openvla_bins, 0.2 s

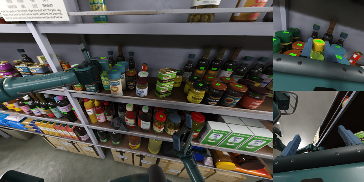R 183 143 360, -28 -83 -49, 67 -53 52, 105. L -188 -180 514, 1 -58 82, 100 0 -1, 31. Base. Head 10 35. Camera 1438, 0 -82 -57

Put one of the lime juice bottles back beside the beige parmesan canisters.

128 128 128 128 128 128 244 128 129 128 128 128 128 128 128 128 128 128 128
